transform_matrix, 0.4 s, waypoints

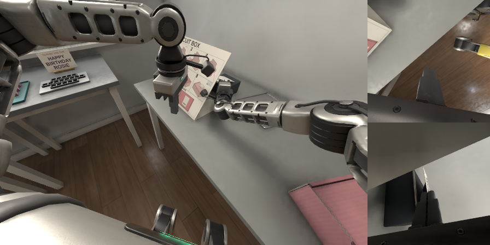R 709 -16 103, 99 11 0, 0 0 100, 0. L 389 122 166, 0 1 -100, -100 7 0, 0. Base. Head 15 48. Camera 117 20 421, 65 17 -74, 25 -97 0
right matrix: -0.108 -0.001 0.994 0.709 0.994 0.003 0.108 -0.016 -0.003 1.000 0.001 0.103; gripper: 0.000
left matrix: -0.074 -0.997 0.000 0.389 -0.997 0.074 0.005 0.122 -0.005 0.001 -1.000 0.166; gripper: 0.000
base: 0.000 0.000 0.000
head: 0.258 0.830

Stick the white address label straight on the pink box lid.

right matrix: -0.108 -0.002 0.994 0.694 0.994 0.003 0.108 -0.033 -0.003 1.000 0.001 0.121
